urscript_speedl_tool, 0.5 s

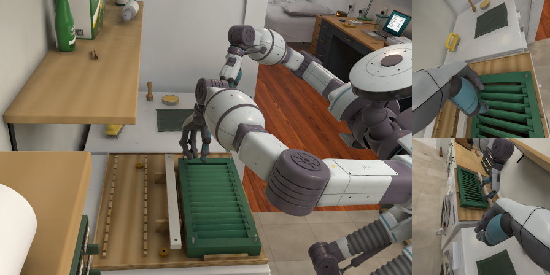R 134 634 1488, 0 100 1, -46 1 -89, 0, tips 21 51 153, 34 64 155, 9 63 154. L 24 715 1180, 11 96 -27, 59 -28 -75, 36, tips 21 -30 153, 30 -86 155, 5 -86 154. Base. Camera 825, 3 48 88, 100 -7 0

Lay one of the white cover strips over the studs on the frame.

speedl(in_tool([0.000, 0.000, 0.000, 0.00, 0.00, 0.00]), a=5) # right
rq_move(255) # right
set_thumb([0.000, 0.000, 0.000]) # right
set_index([0.000, 0.000, 0.000]) # right
set_middle([0.000, 0.000, 0.000]) # right
speedl(in_tool([-0.107, 0.049, 0.020, 0.12, 0.17, -0.69]), a=5) # left
rq_move(178) # left
set_thumb([0.000, 0.000, 0.000]) # left
set_index([0.000, 0.000, 0.000]) # left
set_middle([0.000, 0.000, 0.000]) # left
set_base([0.000, 0.000, 0.000])
